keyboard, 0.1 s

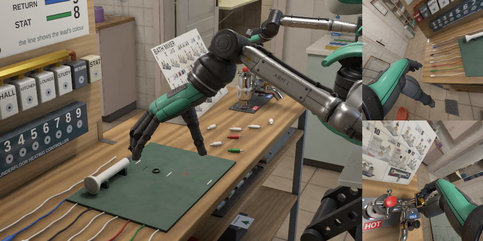R 282 485 1866, 10 98 18, -52 -10 85, 18, tips 14 31 124, 24 63 124, 6 65 125, -10 41 58, -21 40 52. L -22 375 814, -1 100 0, 100 1 -1, 96, tips 15 12 123, 21 -106 124, 4 -106 125, -13 -107 122, -28 -104 102. Base. Camera 648, 0 36 93, 100 0 0

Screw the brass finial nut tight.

R> x14 ring -1 1 -2
